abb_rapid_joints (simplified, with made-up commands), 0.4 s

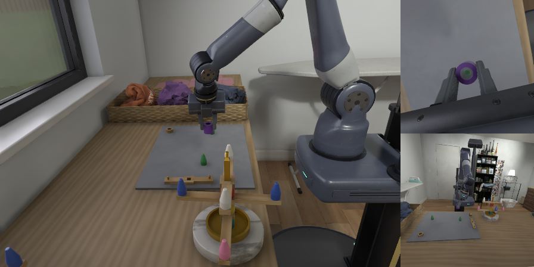R joints -4 30 98 -24 56 -73, 464 -51 146, 0 -34 -94, -100 -1 0, 31. Torso joints 479. Camera 422 775 524, 8 -89 -44, -100 -6 -5
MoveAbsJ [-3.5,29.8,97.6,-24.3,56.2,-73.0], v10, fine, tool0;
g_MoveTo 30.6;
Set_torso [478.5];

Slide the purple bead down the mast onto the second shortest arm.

MoveAbsJ [-16.3,27.4,93.0,-20.8,66.7,-65.0], v300, fine, tool0;
g_MoveTo 19.8;
